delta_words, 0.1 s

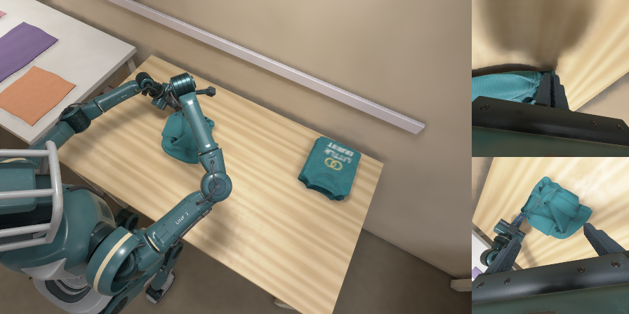R -146 779 592, -6 95 30, 46 29 -84, 110. L -246 1012 789, 48 88 7, 45 -31 83, 4. Base. Camera 1844, 3 89 46, 100 -3 0

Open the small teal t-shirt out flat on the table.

R right 0 tipaway 0 L up 1 open 10 B500500500
